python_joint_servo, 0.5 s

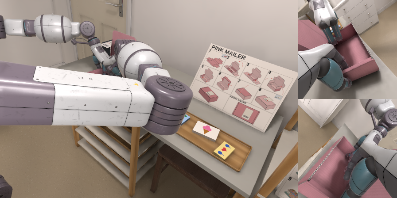R joints 102 37 -87 98 80 -44 -33, 753 17 75, 29 0 -96, 6 100 1, 62, tips 27 -38 141, 29 42 132, 7 48 129. L joints 88 42 -67 82 100 -65 -61, 773 150 34, 4 -3 -100, -3 100 -3, 9, tips 17 -40 153, 29 -67 153, 6 -71 153. Torso joints 419. Base. Camera 135 -665 641, 64 47 -60, 64 -76 9
right.servo_j([1.778, 0.640, -1.525, 1.709, 1.391, -0.763, -0.571])
right.gripper.move(0.062)
right.move_thumb(0.027, -0.038, 0.141)
right.move_index(0.029, 0.042, 0.132)
right.move_middle(0.007, 0.048, 0.129)
left.servo_j([1.536, 0.733, -1.169, 1.440, 1.742, -1.127, -1.058])
left.gripper.move(0.009)
left.move_thumb(0.017, -0.040, 0.153)
left.move_index(0.029, -0.067, 0.153)
left.move_middle(0.006, -0.071, 0.153)
torso.move(0.419)
base.move(0.000, 0.000, 0.000)

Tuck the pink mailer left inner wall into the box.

right.servo_j([1.752, 0.608, -1.513, 1.606, 1.449, -0.746, -0.680])
right.gripper.move(0.044)
right.move_thumb(0.025, -0.034, 0.143)
right.move_index(0.028, 0.040, 0.129)
right.move_middle(0.007, 0.041, 0.119)
left.servo_j([1.586, 0.716, -1.228, 1.451, 1.689, -1.146, -0.999])
left.gripper.move(0.000)
left.move_thumb(0.022, -0.055, 0.150)
left.move_index(0.030, -0.067, 0.153)
left.move_middle(0.006, -0.072, 0.153)
torso.move(0.417)
